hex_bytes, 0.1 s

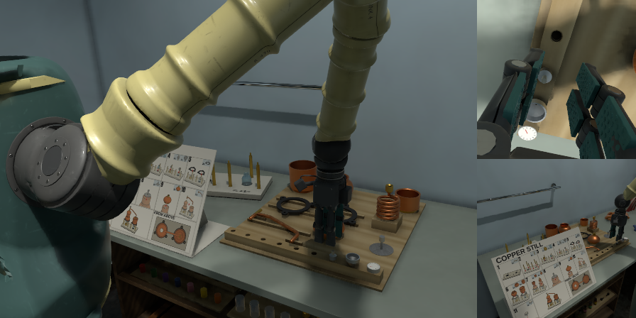R 191 539 914, -1 100 0, 54 1 84, 36. Camera 1397, -2 34 94, 100 6 0

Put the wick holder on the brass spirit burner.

7C87DC833800800800AE0
